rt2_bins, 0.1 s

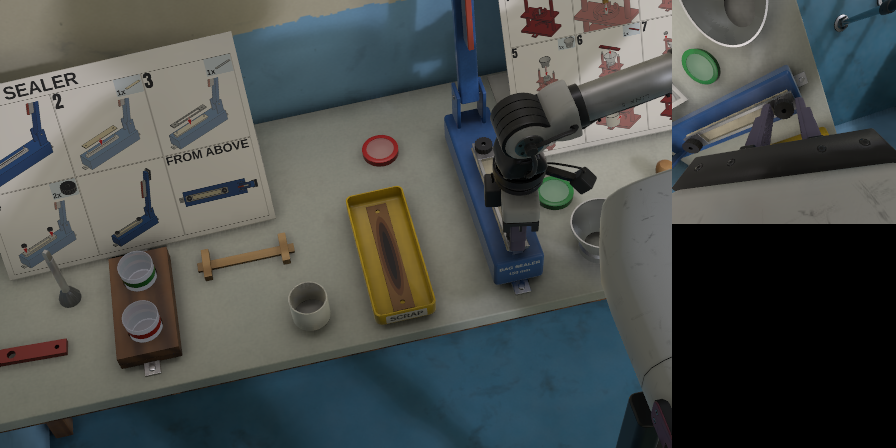R 575 161 94, 0 0 -100, -98 21 0, 32. Camera -313 453 1384, 60 -3 -80, -19 -98 -10

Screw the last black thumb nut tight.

0 128 128 128 128 128 128 255
